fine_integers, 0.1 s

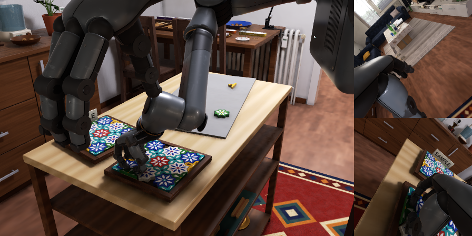R 549 62 808, -1 1 -100, 83 -55 -1, 4, tips 17 30 108, 25 57 110, 6 45 63, -13 42 57. L 428 443 1162, 0 1 -100, -49 -87 0, 96, tips 17 13 122, 29 -106 123, 6 -107 125, -18 -107 121. Base. Camera 315 716 1285, 16 -89 -44, -99 -17 -1
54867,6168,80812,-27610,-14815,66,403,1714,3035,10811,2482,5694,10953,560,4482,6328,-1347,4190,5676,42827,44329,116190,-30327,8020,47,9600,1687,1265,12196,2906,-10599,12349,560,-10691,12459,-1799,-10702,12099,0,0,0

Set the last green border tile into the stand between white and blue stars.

54684,5736,80732,-27617,-14806,80,0,1835,3729,10553,2487,5028,10599,560,4484,6319,-1325,4116,5755,42833,44330,116188,-30323,8018,49,9600,1684,1263,12196,2906,-10598,12349,560,-10690,12459,-1799,-10702,12099,-1,-1,3
